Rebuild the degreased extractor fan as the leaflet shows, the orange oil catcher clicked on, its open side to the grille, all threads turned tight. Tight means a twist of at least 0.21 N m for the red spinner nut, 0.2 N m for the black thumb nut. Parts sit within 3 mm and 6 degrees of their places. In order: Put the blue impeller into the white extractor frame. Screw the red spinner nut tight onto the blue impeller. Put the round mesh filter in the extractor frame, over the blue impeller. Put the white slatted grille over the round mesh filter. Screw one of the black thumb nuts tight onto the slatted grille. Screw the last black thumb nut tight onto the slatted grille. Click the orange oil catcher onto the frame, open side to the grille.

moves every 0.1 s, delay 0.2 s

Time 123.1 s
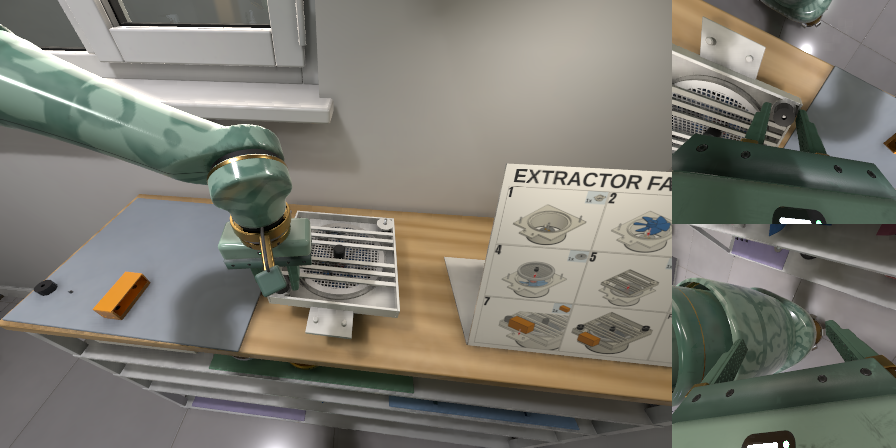C544 R553673229451583526580531551110e594579162 L477589305500600500403500474036e411504299 E507544

L500500500500449499500
L500500499501449499500
L500499499501448499500e499501500
L500499499500448499500
L500500500500449499500
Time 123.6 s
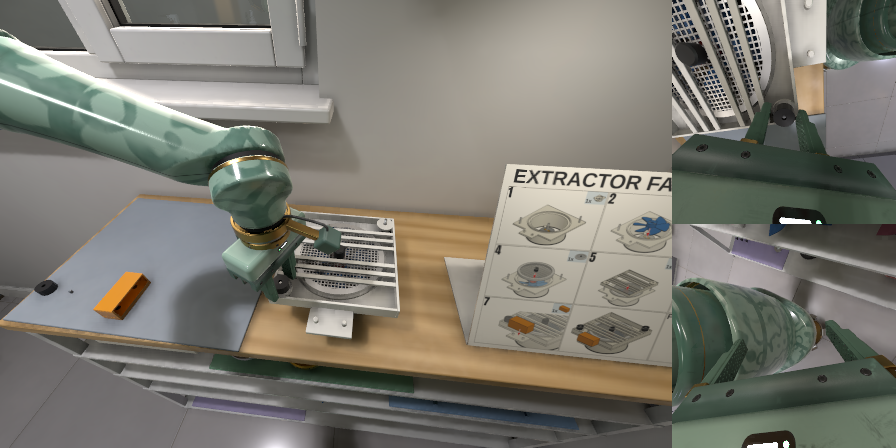C544 R553673229451583527580531551110e594579162 L477589305500600500467500405036e411505300 E507544

L500500500500449499500
L500500500500449499500e499503501
L500500500500448499500
L500499499501448499500
L499499499501449499500
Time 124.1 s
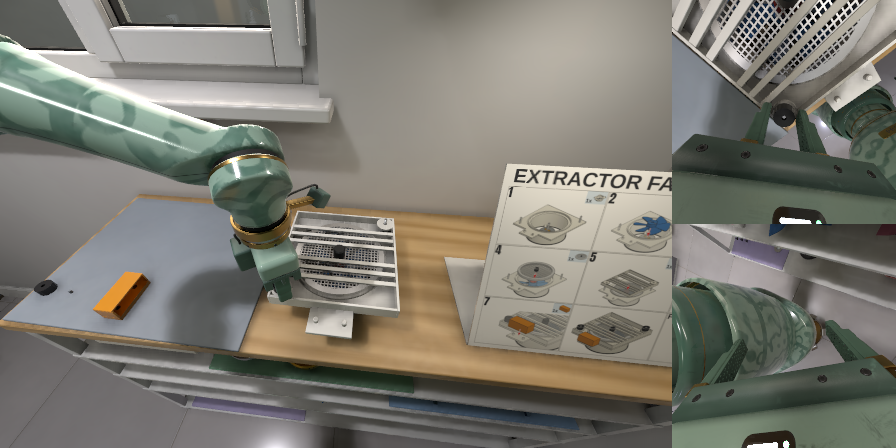C544 R553673229451583527580531551110e594579162 L477589305500600500560500420036e410507301 E507544

L500500500500449499500e499503501
L500500500500448499500
L500500499500448499500
L500500499500449499500
L500500500500449499500e500503501
